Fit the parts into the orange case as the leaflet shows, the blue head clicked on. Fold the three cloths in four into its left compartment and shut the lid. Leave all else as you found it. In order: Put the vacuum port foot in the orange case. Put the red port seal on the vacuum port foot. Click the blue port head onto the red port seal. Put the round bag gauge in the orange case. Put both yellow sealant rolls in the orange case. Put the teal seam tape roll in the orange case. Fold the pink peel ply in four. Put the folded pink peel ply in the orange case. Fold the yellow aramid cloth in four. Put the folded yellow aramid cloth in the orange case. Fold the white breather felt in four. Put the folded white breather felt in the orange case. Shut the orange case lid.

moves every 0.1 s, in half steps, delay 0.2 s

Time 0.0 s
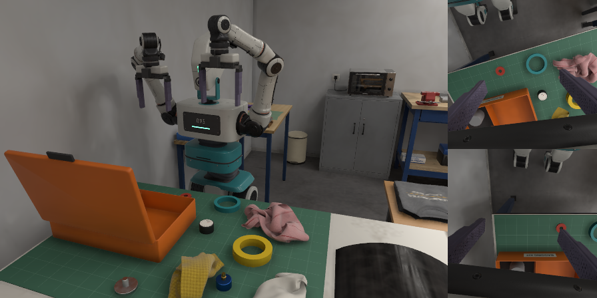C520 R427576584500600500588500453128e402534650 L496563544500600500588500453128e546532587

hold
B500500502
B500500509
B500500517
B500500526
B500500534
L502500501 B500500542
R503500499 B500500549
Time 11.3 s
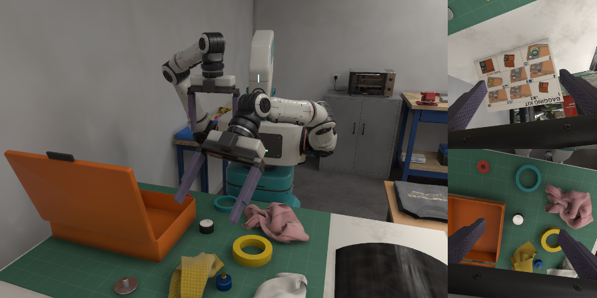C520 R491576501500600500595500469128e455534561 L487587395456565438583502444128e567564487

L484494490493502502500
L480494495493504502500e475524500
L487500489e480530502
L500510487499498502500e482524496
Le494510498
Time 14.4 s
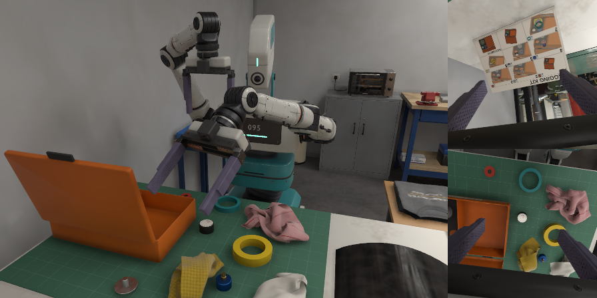C520 R487563503500600500593500464128e454521565 L476576388451557434580500440128e558562484

R494500504 L538500488500494500500 B500500482
R494500504500502500500 L543500487500494500500 B500500480
L545500486500494500500 B500500479
R497500501 L550500484500492500500 B500500479
R497500501 L555500483502492501500 B500500478
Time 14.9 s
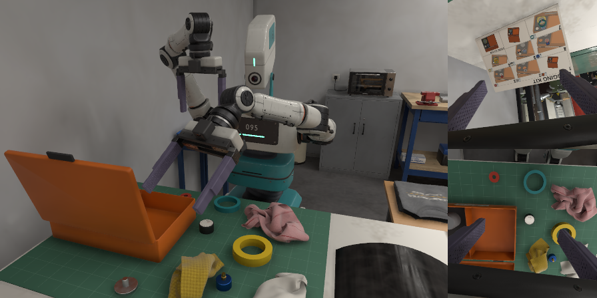C520 R481563508500600500590500456128e452521572 L473575389450557435579500439128e563561478

L557500482503492499500 B500500477
R499498502500502500500 L558500480501492498500 B500500477
L558500480500492500500 B500500477
R499500502 L560500481500490500500 B500500477
L560500481500490500500 B500500477
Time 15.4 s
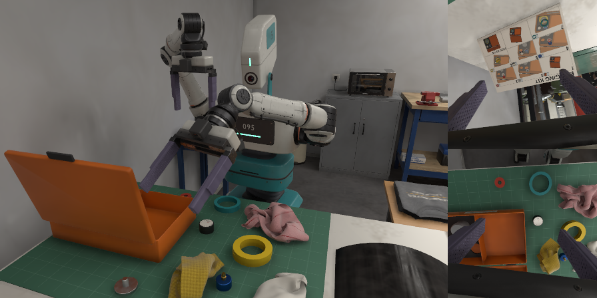C520 R474563514500600500585500448128e451521580 L472575390449557435579500438128e566560472

R500500500 L560500481500492500500 B500500478
L560500479500492500500 B500500479
R503500499 L560500479500490500500 B500500479
R503500497500498500500 L555502481500492500500 B500500480
L552502484501492498500 B500500482
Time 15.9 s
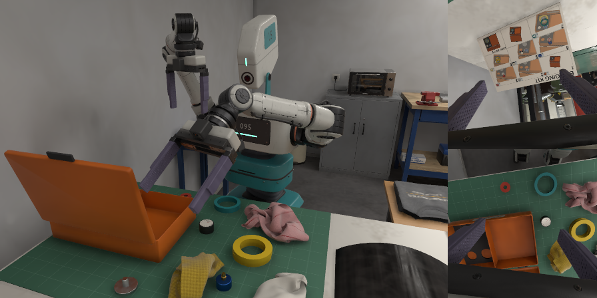C520 R469563520500600500580500441128e451521588 L472575389449557435579500438128e570559466

R501500496 L551500482501492498500 B500500484
R503500497 L548498483500492500500 B500500486
R503500497500498500500 L545500486502494501500 B500500487
R504500495 L538500488502494501500 B500500489
R502500494500498500500 L531500490500496500500 B500500491
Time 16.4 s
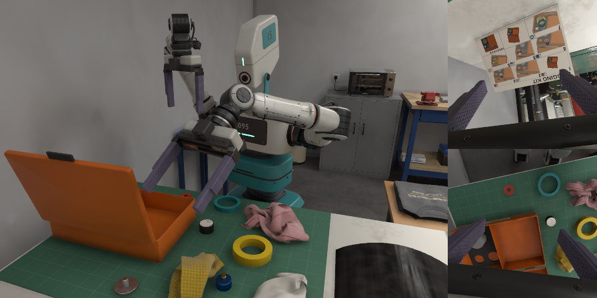C520 R466563524500600500577500436128e452521593 L474575389450557435580500439128e572559463

R502500494 L529502491500496500500 B500500494
R504500495500498500500 L524500492500496500500 B500500496
R506500496 L520500492
R503500497500498500500 L517500495500498500500 B500500499
R501500496 L514500496 B500500498
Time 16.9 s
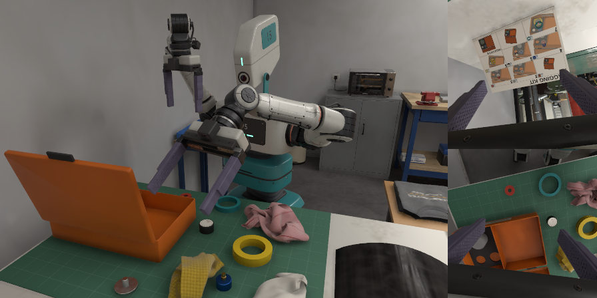C520 R465563524500600500577500436128e453521594 L477575388451557434580500440128e575560461

L510500497500498500500e506492502 B500500497
R499500502 L508500496 B500500495
R499500504 L510500497500498500500 B500500494
R497500503500502500500 L512500496 B500500492
R497500503 L517500495501498498500 B500500491
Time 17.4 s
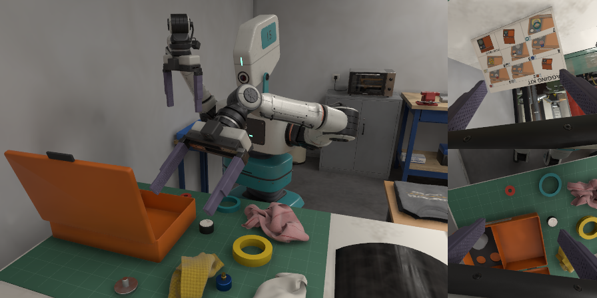C520 R465563525500600500576500435128e453521594 L478575388451557434580500441128e577559461

R497500503 L519500494501496498500 B500500490
R499500504 L524500493500496500500 B500500489
R499500504500502500500 L526500492500496500500 B500500487
R499500504 L531500490500496500500 B500500486
L531500490500496500500 B500500486
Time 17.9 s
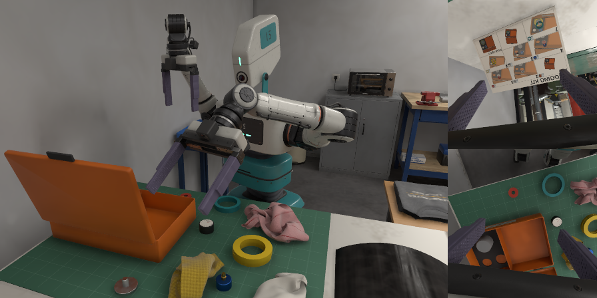C520 R462563529500600500573500432128e453521598 L476575388451557434580500440128e576560459

R497500501 L536500487500494500500 B500500485
R499500502 L538500488500494500500 B500500484
R499500502 L541500487500494500500 B500500483
R499500502 L541500487500494500500 B500500483
R499500502500502500500 L543500486500494500500 B500500483
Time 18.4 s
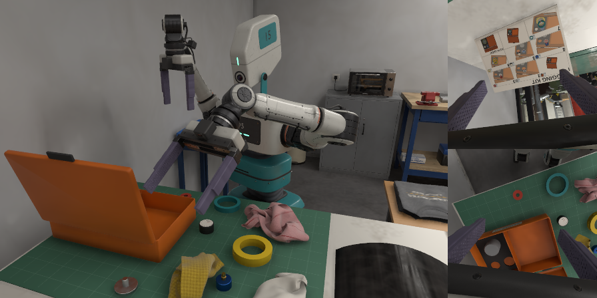C520 R459563534500600500568500427128e454521604 L474575389450557435579500439128e575561457

L545500486500492500500 B500500483
R500500500 L545500486500492500500 B500500483
L546500484500494500500 B500500483
L544502484500494500500 B500500483
L543500486500492500500 B500500483
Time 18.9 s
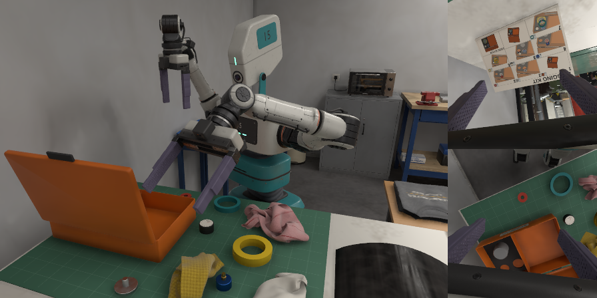C520 R456563540500600500563500422128e456521610 L474575389450557435579500439128e575562454

L543500486501492498500 B500500484
L545500486501494498500 B500500485
R501500498 L543500487500494500500 B500500485
L541500485500494500500 B500500486
R501500498500498500500 L539500486500494500500 B500500487
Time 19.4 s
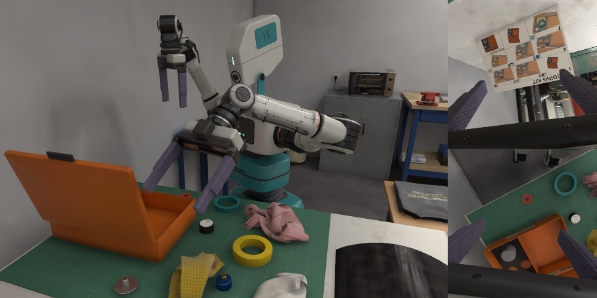C520 R454563545500600500558500418128e458521615 L474575389450557435579500439128e575565452

R501500496 L536500489500494500500 B500500488
Re508496496 L534500489500494500500e522500504 B500500489
R501500496 L531500490500496500500 B500500491
R501500496500498500500 L529500491500496500500 B500500492
R501500496 L527500490500496500500 B500500493
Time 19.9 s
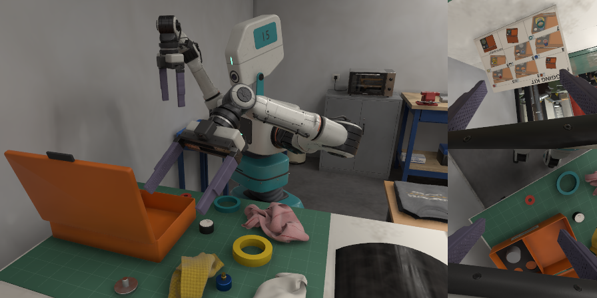C520 R452563548500600500555500416128e460521618 L475575389451557434580500440128e575566450

L522500493500496500500 B500500495
R501500496 L517500495 B500500497
R502500494500498500500 L515500495500498500500 B500500498
L512500496
R501500498 L507500498
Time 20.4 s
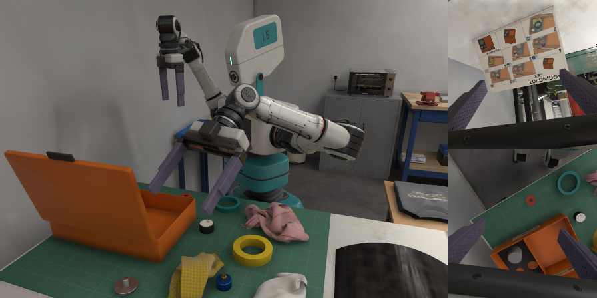C520 R452563549500600500554500416128e461521619 L477575388451557434580500440128e576568450

R501500498 L504500499
R501500496 L505500498500498500500
R501500498
hold
hold
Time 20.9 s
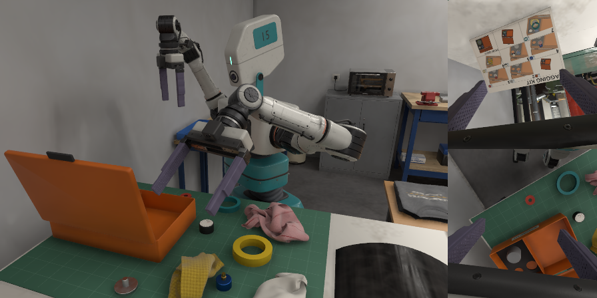C520 R452563548500600500554500416128e461521618 L479575387452557433581500441128e577569450

R500500500
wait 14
L501504503505496504500
L501508503513492507500
L501514504518490509500
L500516506521488512500
L499518508523486514500
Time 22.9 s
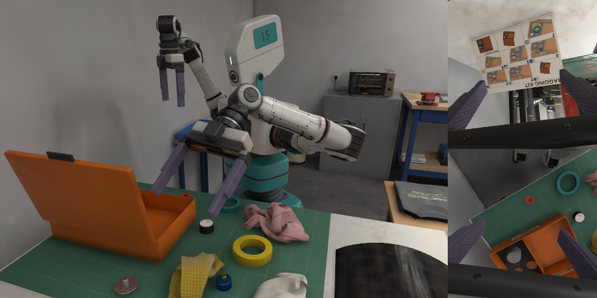C520 R452563548500600500554500416128e461521618 L479577388453559435583506445128e577569450

L499518508525486513500
L497520509525486513500
L497520509523486512500
L497520509523486512500
L495520509524486515500
